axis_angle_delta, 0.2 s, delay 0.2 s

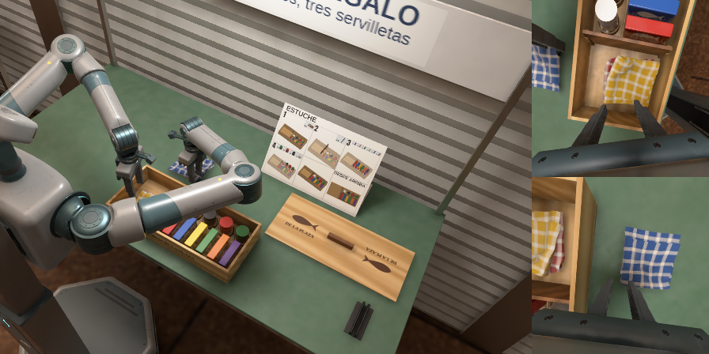R 575 -191 42, 1 1 -100, 100 1 1, 34. L 377 -78 98, 0 0 -100, -94 -33 -1, 62. Base. Camera -308 -882 1390, 59 26 -77, 49 -87 8

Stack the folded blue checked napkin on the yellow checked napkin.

right position: 0.0 0.0 0.0
left position: 5.9 1.1 3.0; rotation: 0.01 0.01 -1.00 8.3; gripper: 5.3
